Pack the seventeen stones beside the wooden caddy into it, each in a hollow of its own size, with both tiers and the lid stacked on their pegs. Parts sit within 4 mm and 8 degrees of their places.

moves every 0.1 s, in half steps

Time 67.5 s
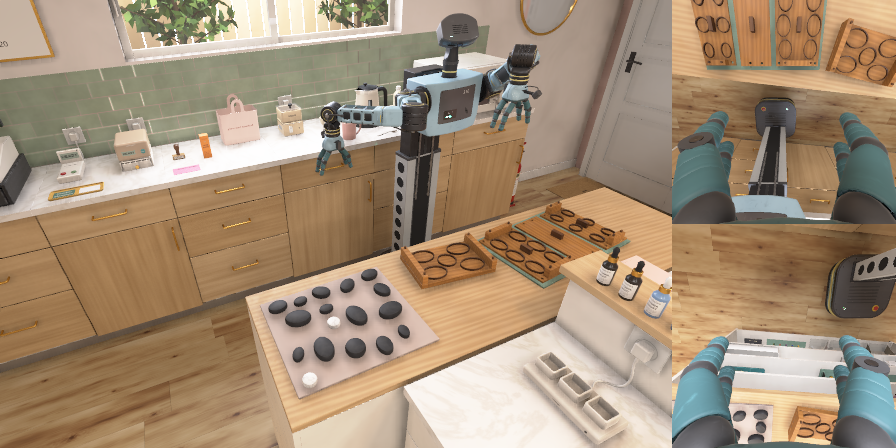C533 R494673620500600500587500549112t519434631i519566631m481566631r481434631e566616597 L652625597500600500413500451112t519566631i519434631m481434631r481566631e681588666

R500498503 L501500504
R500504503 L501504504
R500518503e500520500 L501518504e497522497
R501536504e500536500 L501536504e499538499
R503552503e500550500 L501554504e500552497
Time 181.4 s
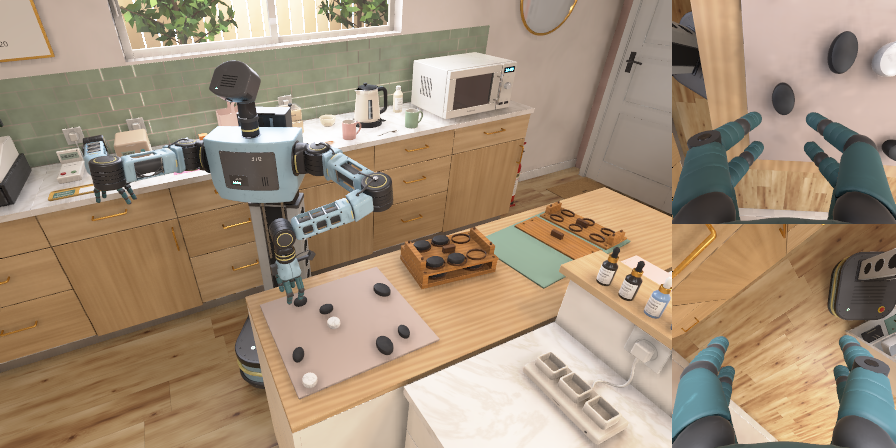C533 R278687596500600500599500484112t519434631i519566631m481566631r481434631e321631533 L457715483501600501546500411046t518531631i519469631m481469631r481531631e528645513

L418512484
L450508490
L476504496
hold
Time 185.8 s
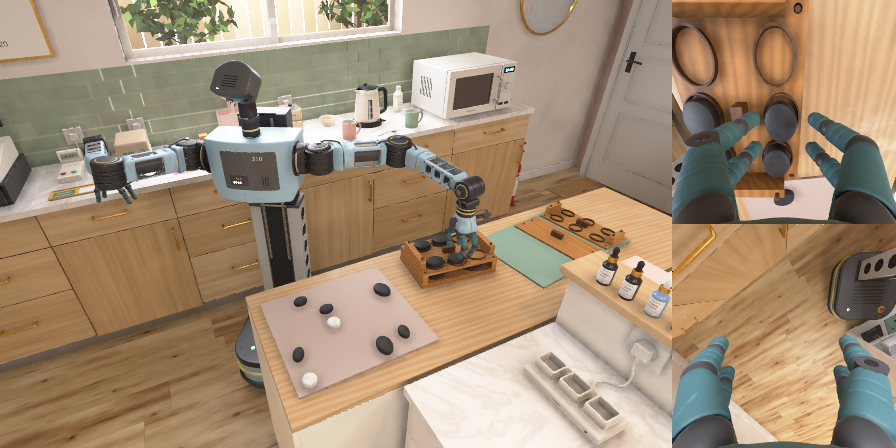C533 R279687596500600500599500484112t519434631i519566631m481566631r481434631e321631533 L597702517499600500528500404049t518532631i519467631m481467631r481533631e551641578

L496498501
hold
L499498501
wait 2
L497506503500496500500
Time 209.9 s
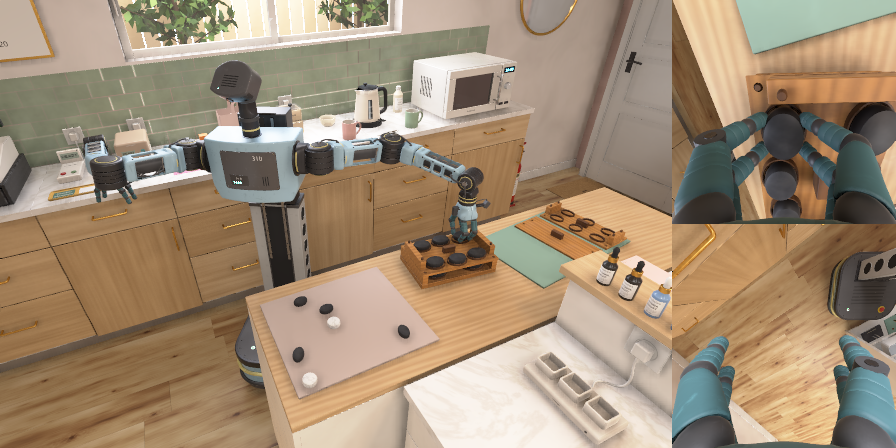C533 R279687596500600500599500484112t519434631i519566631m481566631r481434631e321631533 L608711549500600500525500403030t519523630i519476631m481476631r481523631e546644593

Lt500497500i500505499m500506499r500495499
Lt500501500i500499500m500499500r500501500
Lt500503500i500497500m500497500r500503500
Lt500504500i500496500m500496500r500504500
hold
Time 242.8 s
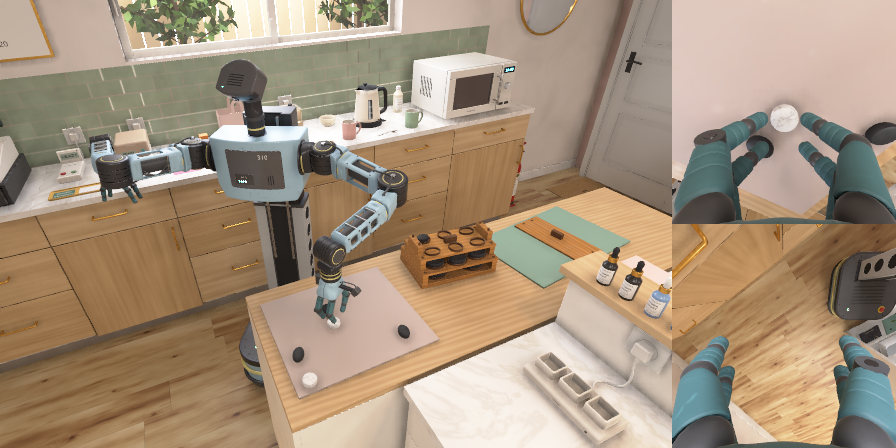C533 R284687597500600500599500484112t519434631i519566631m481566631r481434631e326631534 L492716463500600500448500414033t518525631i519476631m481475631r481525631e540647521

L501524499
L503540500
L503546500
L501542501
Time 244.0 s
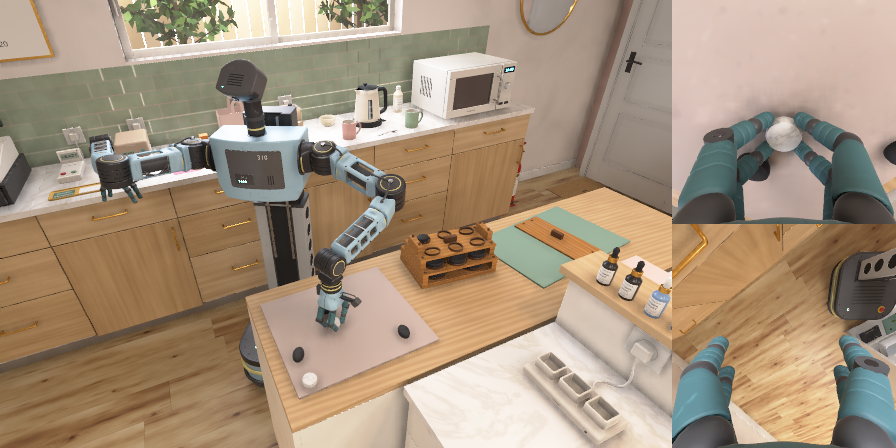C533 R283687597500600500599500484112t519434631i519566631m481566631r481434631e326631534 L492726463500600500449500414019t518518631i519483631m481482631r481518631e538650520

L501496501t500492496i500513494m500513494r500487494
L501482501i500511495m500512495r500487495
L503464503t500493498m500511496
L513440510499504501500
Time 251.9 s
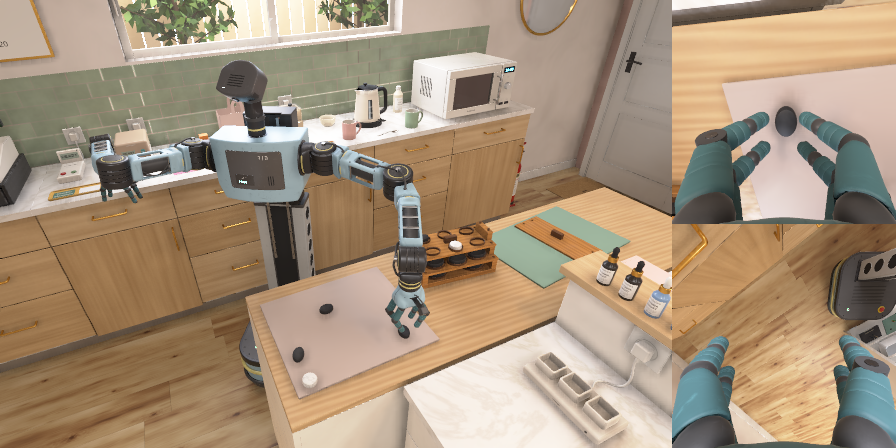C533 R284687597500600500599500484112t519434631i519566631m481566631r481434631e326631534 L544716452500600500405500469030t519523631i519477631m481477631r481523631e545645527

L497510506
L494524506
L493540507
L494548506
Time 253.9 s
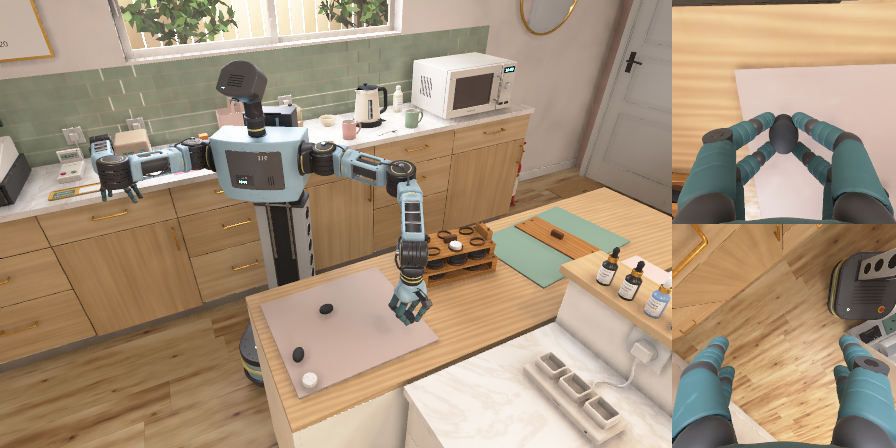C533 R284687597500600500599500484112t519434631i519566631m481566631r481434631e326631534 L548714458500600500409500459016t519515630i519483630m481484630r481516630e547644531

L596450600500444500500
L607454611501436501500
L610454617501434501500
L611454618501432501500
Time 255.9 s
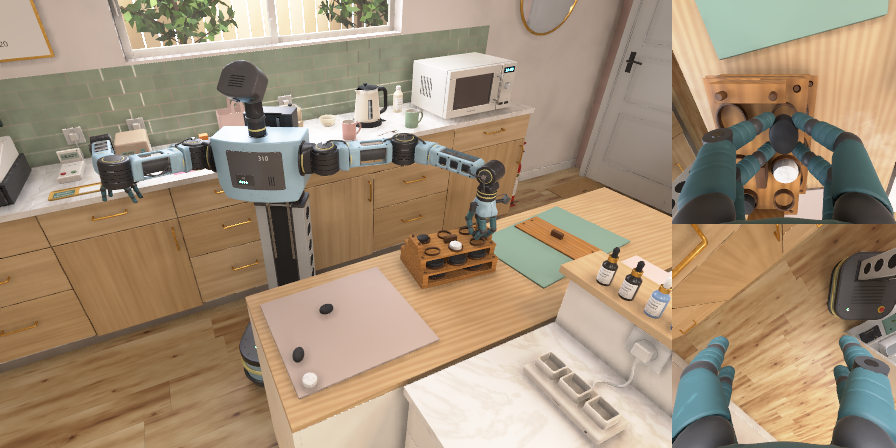C533 R284687597500600500599500484112t519434631i519566631m481566631r481434631e326631534 L615696529500600500528500404016t519515630i519483630m481484630r481516630e556638577

Lt499489496i501521490m501520491r501480491
hold
hold
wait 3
L500506500500502500500
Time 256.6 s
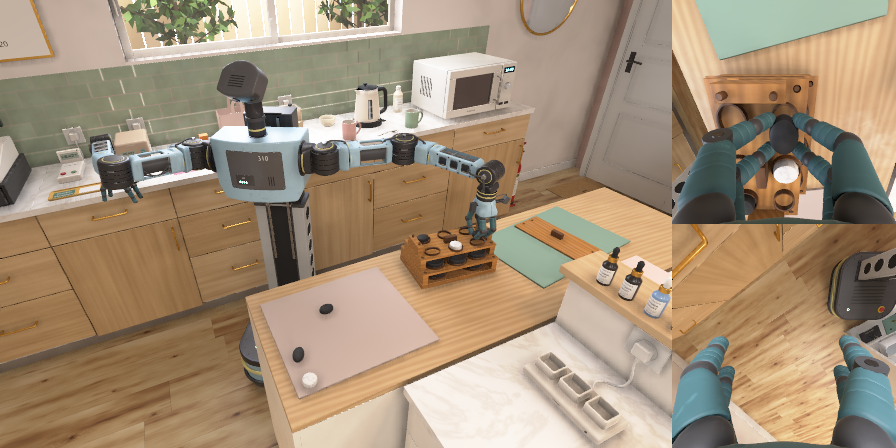C533 R284687597500600500599500484112t519434631i519566631m481566631r481434631e326631534 L615696529500600500528500404016t518516630i519484630m481484630r481516630e556638577

L500514500
L499522499500504500500
L499522501
L499516501499502499500
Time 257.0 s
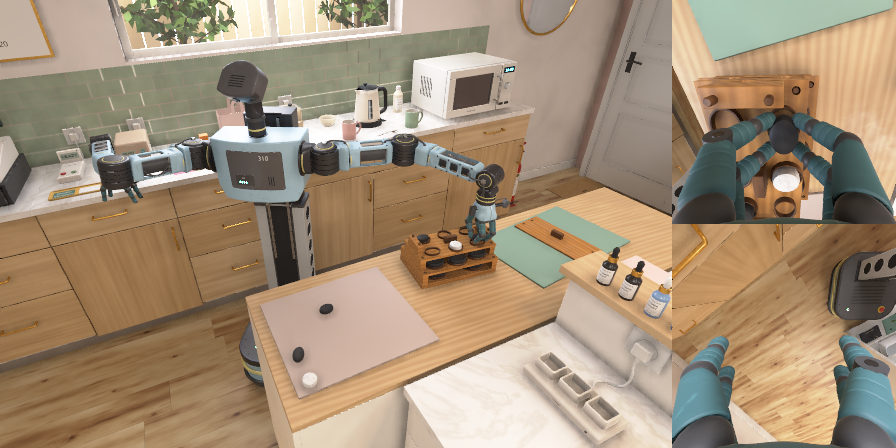C533 R284687597500600500599500484112t519434631i519566631m481566631r481434631e326631534 L615699529500600500526500403016t518516630i519484630m481484630r481516630e556639577

L499510501
L499504501
L499502501t500491497i501516494m501515494r501485494
Lt500497499i500505498m500505498r500495498
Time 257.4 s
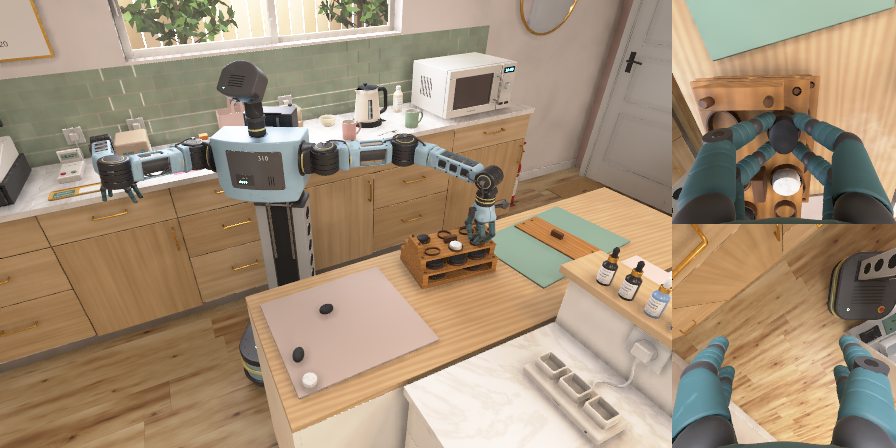C533 R284687598500600500599500484112t519434631i519566631m481566631r481434631e326631534 L615700529500600500526500403016t519516630i519484630m481484630r481516630e556639577

Lt500501500i500499500m500499500r500501500
Lt500503500i500497500m500497500r500503500
Lt500503500i500496500m500496500r500503500
hold
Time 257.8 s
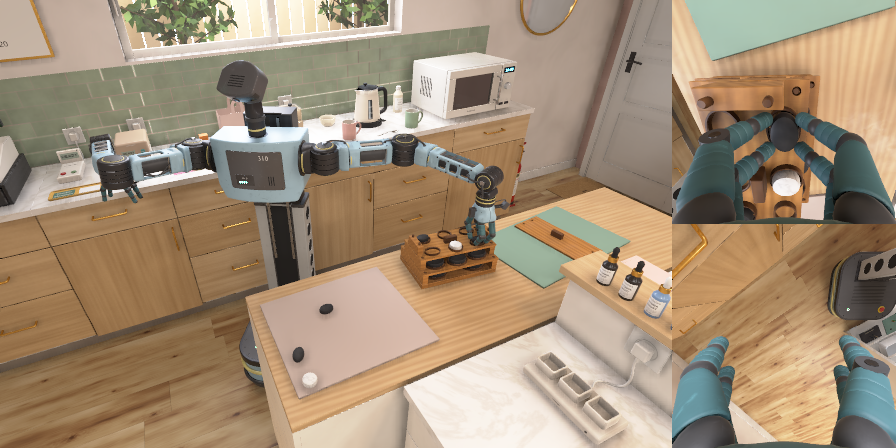C533 R284687597500600500599500484112t519434631i519566631m481566631r481434631e326631534 L615700529500600500526500403023t519520630i519480630m481482630r481520631e556639577

Li500499500
Lt500502500i500499500m500497500r500501500
Li500499501m500498501r500502501
Li500498501m500498501
hold
Lr500501500
Lt500501501
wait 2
L499482501
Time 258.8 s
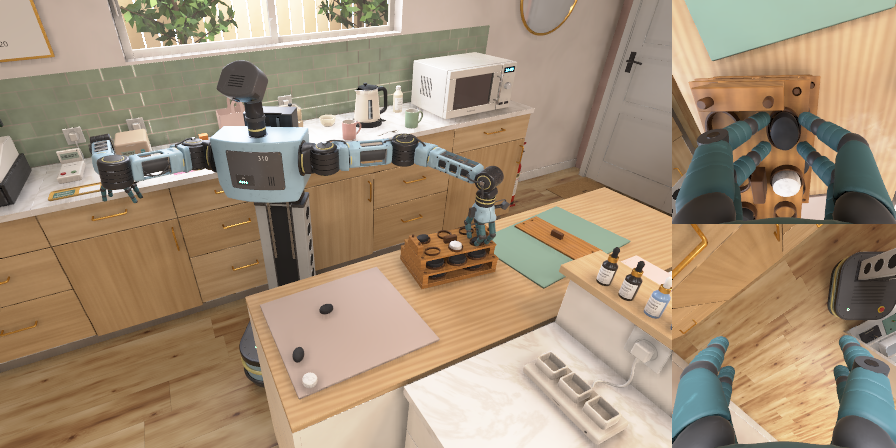C533 R284687597500600500599500484112t519434631i519566631m481566631r481434631e326631534 L615700529500600500526500403029t519523631i519478631m481478631r481523631e556639577

L499464501t500501500i500499500m500499500r500501500
L494440497
L483430492500496500500i500499500e499492507
L456446476500490500500e499494513
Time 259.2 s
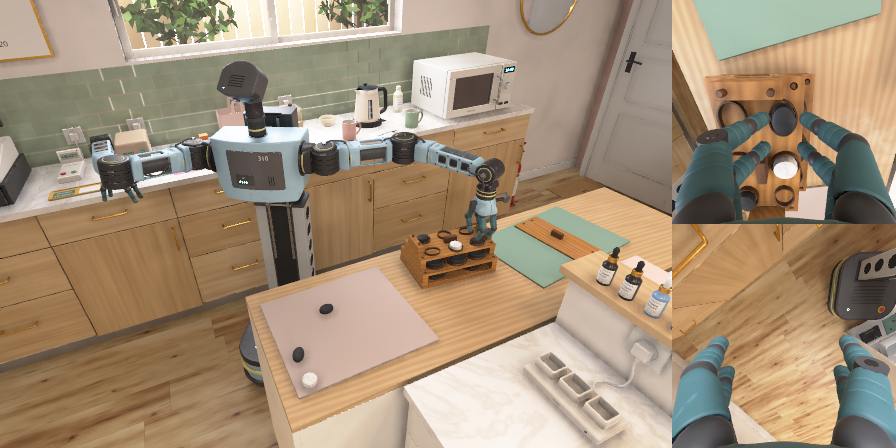C533 R284687597500600500599500484112t519434631i519566631m481566631r481434631e326631534 L614692528500600500526500403031t519524631i519477631m481477631r481523631e556637578

L425472457500484500500e499502518
L395498439501476501500
L374512423499472501500
L361520416499468501500
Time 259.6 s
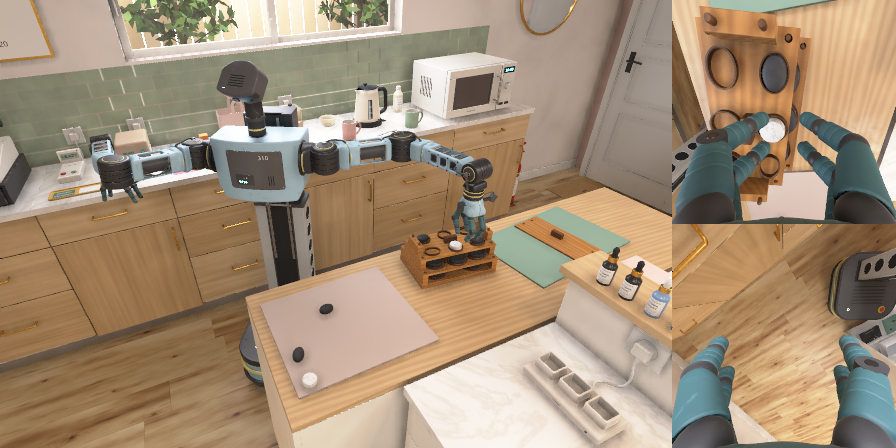C533 R284687598500600500599500484112t519434631i519566631m481566631r481434631e326631534 L599690519501600500538500407031t519524631i519477631m481477631r481523631e555637581

L354524415500468503500
L352524413500468503500e507506467
L352524413500468503500e508510455
L352524413499468504500
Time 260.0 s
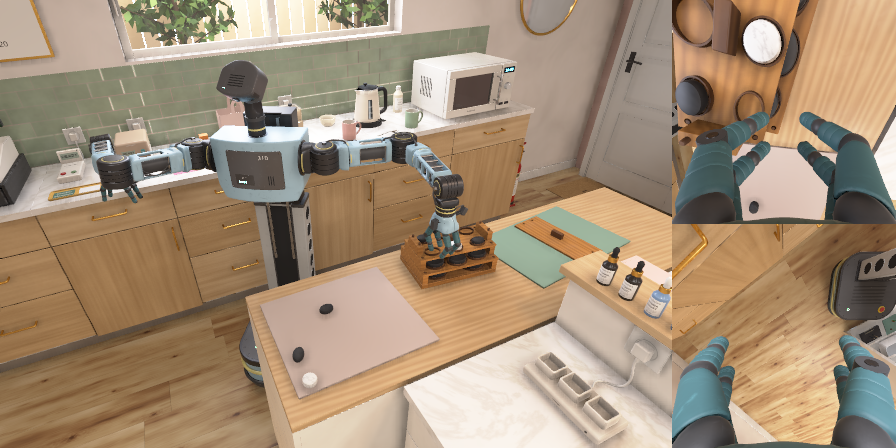C533 R284687597500600500599500484112t519434631i519566631m481566631r481434631e326631534 L575694503501600501554500416031t519524631i519477631m481477631r481523631e556638577

L352524413497468503500
L352528413497468503500
L354528415499468501500
L352528413500468503500
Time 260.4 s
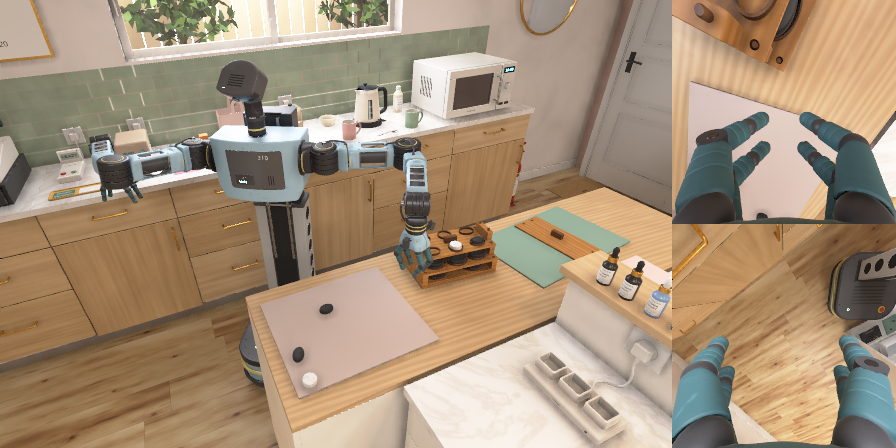C533 R284687597500600500599500484112t519434631i519566631m481566631r481434631e326631534 L551698488501600500569499428031t519524631i519477631m481477631r481524631e557638564

L354530415500468503500
L354530415499468501500
L354530415499468501500
L354528415499468501500
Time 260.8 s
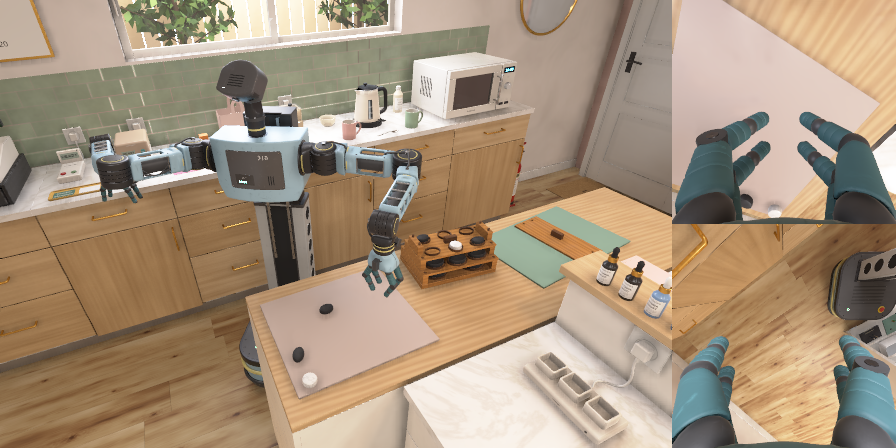C533 R284687597500600500599500484112t519434631i519566631m481566631r481434631e326631534 L526704472501600501582500442031t519524631i519477631m481477631r481524631e553641543

L354528415499468501500e435516375
L354528415499468501500e421514378
L354528415497468500500
L354528415497468500500
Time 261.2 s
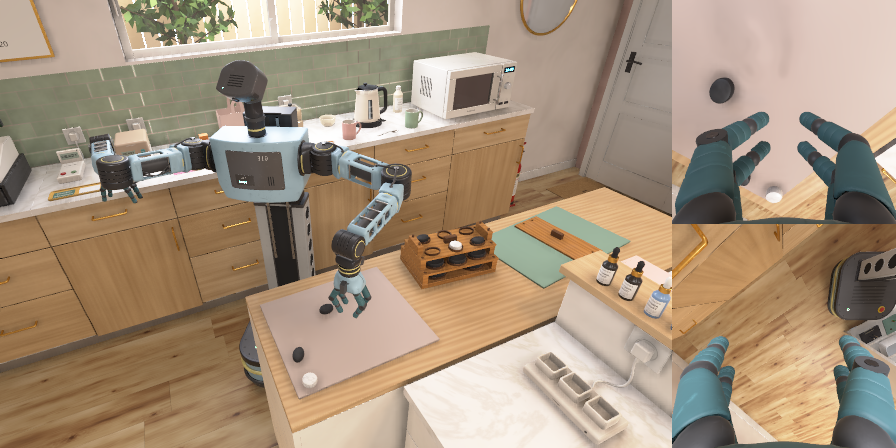C533 R284687597500600500599500484112t519434631i519566631m481566631r481434631e326631534 L502709457500600501591500459031t519524631i519477631m481477631r481524631e541644522

L354528415496468501500
L359528418496468501500
L369526425496470501500
L391520437497476500500
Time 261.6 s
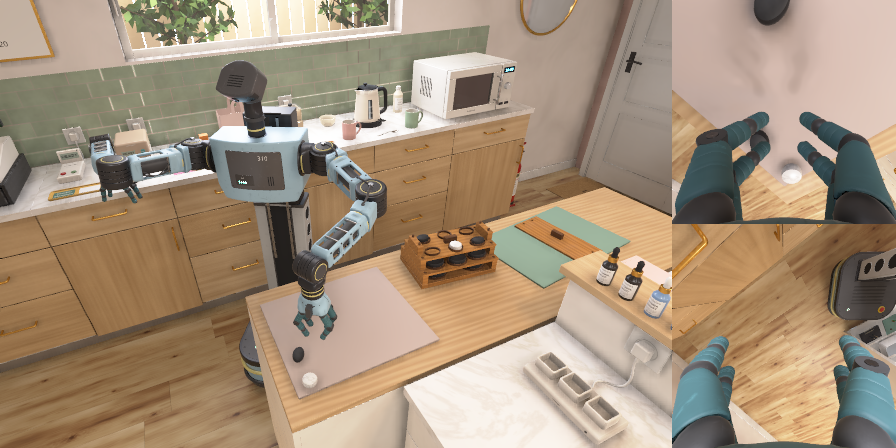C533 R283687597500600500599500484112t519434631i519566631m481566631r481434631e326631534 L479714442500600501597500476031t519524631i519477631m481477631r481524631e520647505

L416516451497482500500
L447510471497488500500
L473504485
hold
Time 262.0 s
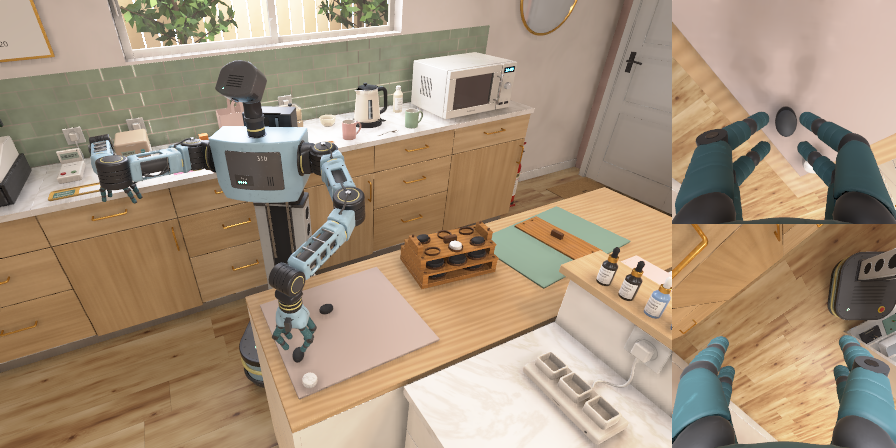C533 R283687597500600500599500484112t519434631i519566631m481566631r481434631e326631535 L467716436501600501599500485031t519524631i519477631m481477631r481524631e507649500

L499500499
L500500500
hold
hold
hold
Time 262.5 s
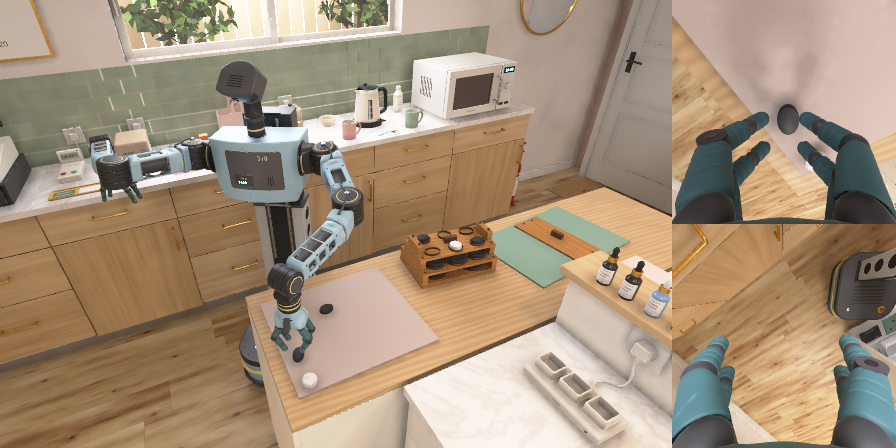C533 R283687597500600500599500484112t519434631i519566631m481566631r481434631e326631535 L467716435500600500599500485031t519524631i519477631m481477631r481524631e506649500

hold
hold
L503498503
hold
hold
L503498503
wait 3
L506512500499498501500
L508526497
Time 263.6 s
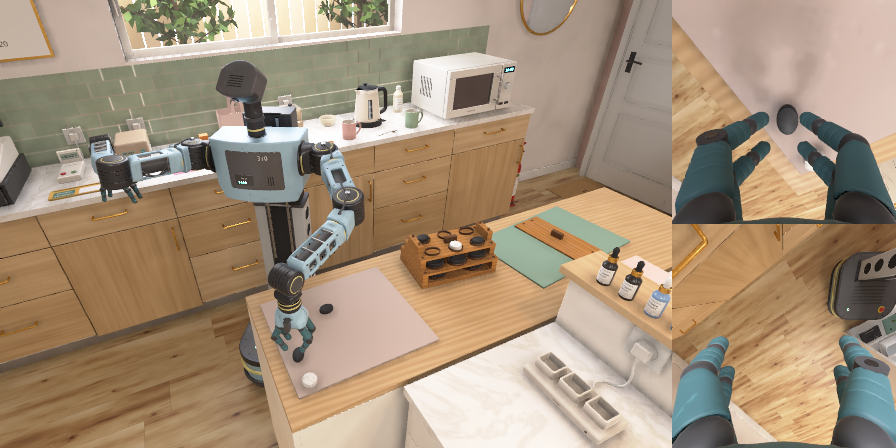C533 R283687597500600500599500484112t519434631i519566631m481566631r481434631e326631534 L467716435500600500599500485031t519524631i519477631m481477631r481524631e506649500

L511542497
L508548497500498500500
L507544499
L504532501
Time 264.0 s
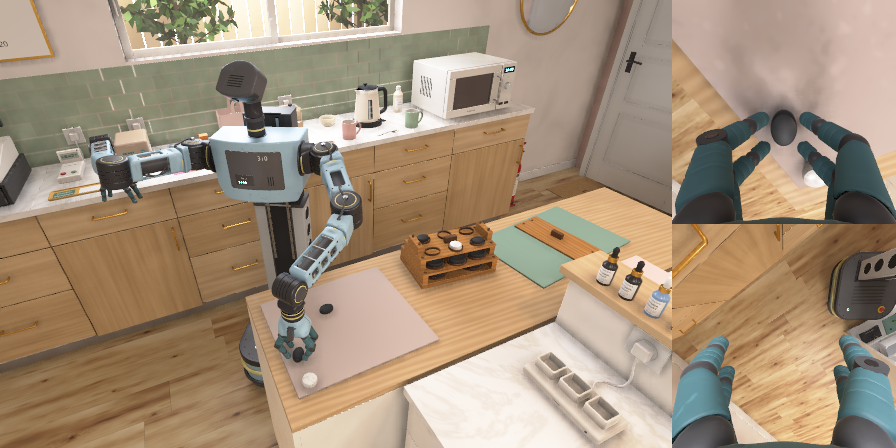C533 R283687597500600500599500484112t519434631i519566631m481566631r481434631e326631534 L468724434500600500599500486031t519524631i519477631m481477631r481524631e505653500

hold
Lt500493500i500506500m500506500r500493500
Lt500496499i500502499m500502499r500497499
Lt500493498i500510497m500510497r500490497
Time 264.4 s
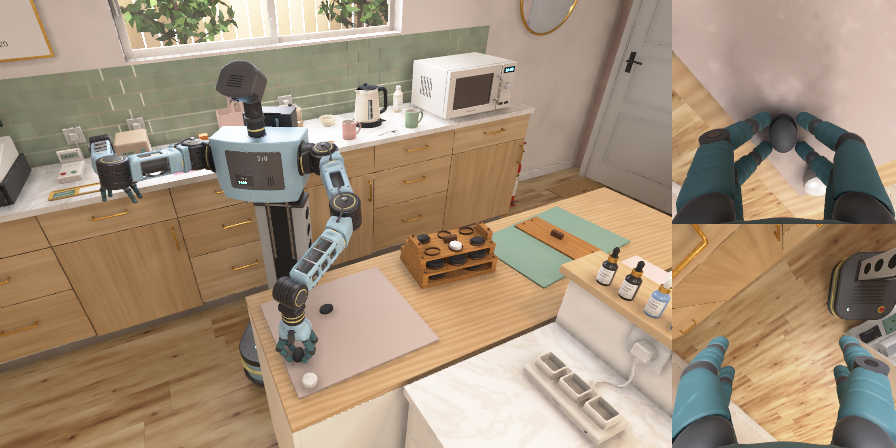C533 R283687597500600500599500484112t519434631i519566631m481566631r481434631e326631535 L468726434500600500599500486024t519519631i519480631m481480631r481520631e504654500

Lt500495500i500505500m500505500r500495500
Li500503501m500503501
Lt500497499i500505499m500505499r500494499
L501496501t500492496i500514494m500514494r500486494
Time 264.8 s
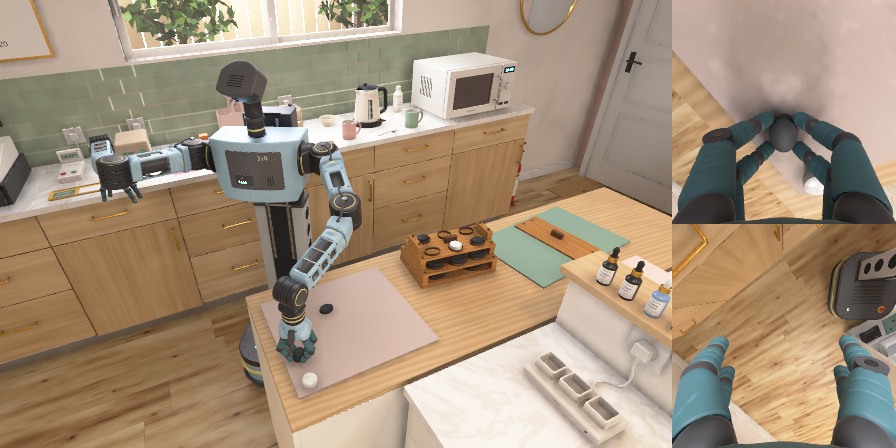C533 R283687598500600500599500484112t519434631i519566631m481566631r481434631e326631534 L468726434500600500599500486019t519517631i519482631m481482631r481517631e504653500

L501484501t500487494i500521490m500521490r500479490
L503466503
L513444510500502500500
L527430521500508500500r500481491
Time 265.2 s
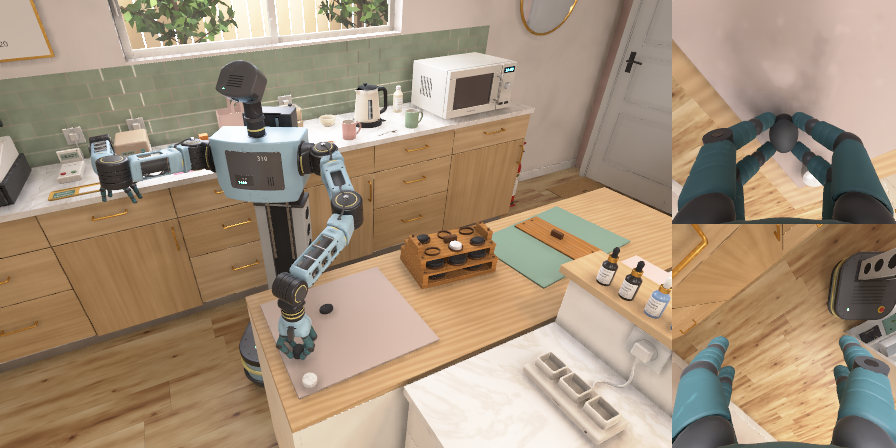C533 R283687597500600500599500484112t519434631i519566631m481566631r481434631e326631535 L469721435500600500599500486016t519516630i519484630m481484630r481516630e506651500

L557432542500516500500
L587444566501526501500
L612454585501534501500
L625458595501538501500
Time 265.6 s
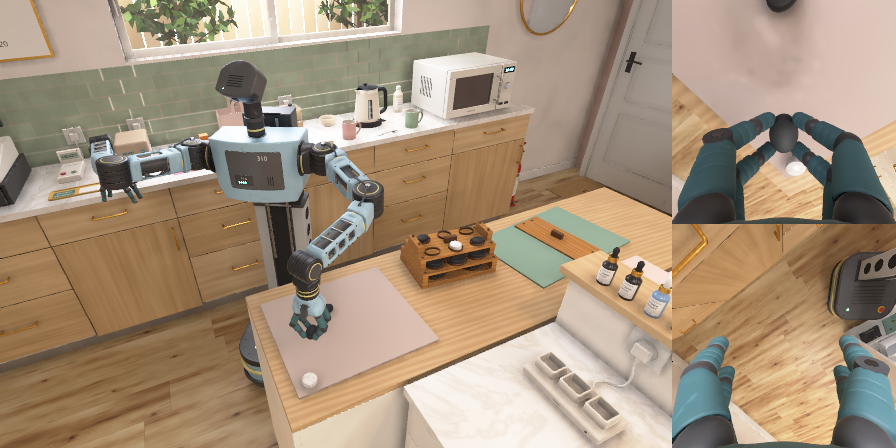C533 R283687597500600500599500484112t519434631i519566631m481566631r481434631e326631535 L480711444500600499596500474016t519516630i519484630m481484630r481516630e524647507

L629460599503540500500
L631460601503540500500
L631460601503540500500
L631460601503540500500
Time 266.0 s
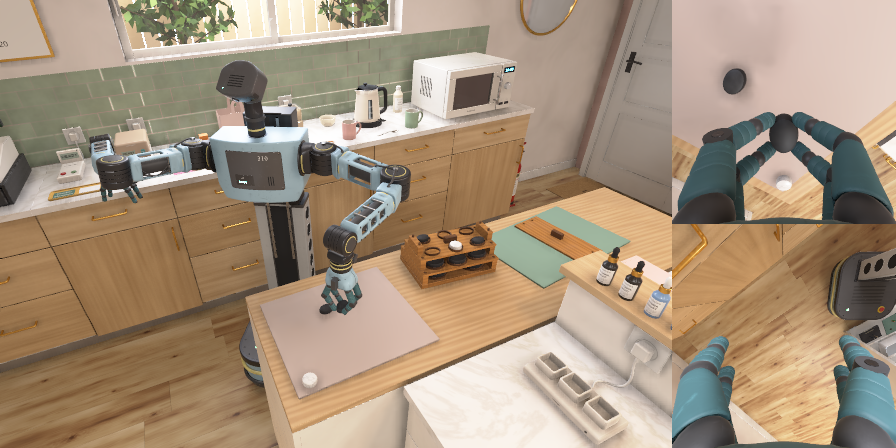C533 R284687597500600500599500484112t519434631i519566631m481566631r481434631e326631534 L502704461499600498588500452016t519516630i519484630m481484630r481516630e544643526

L631462601503540500500
L631460601501540499500
L631460601501540499500
L629460602503540497500
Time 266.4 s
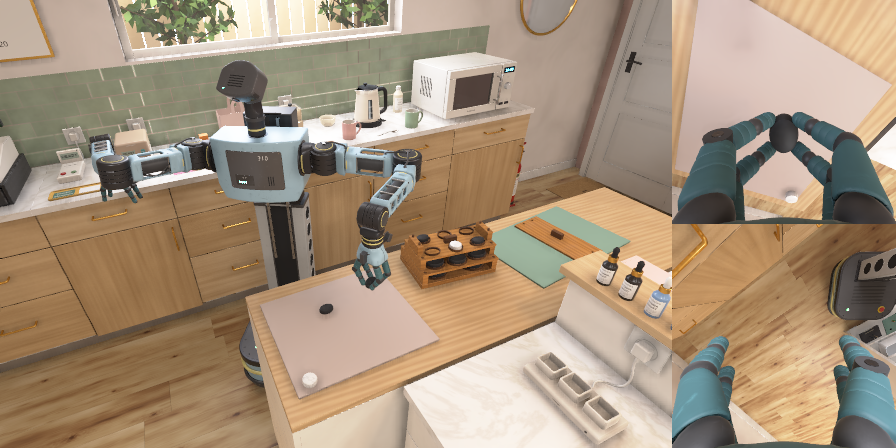C533 R284687597500600500599500484112t519434631i519566631m481566631r481434631e326631534 L524698478499600498574499433016t519516630i519484630m481484630r481516630e555640549

L629460602504540499500e521494630
L629460602503542500500e508498626
L631462601503542500500e499506617
L631466601501540499500
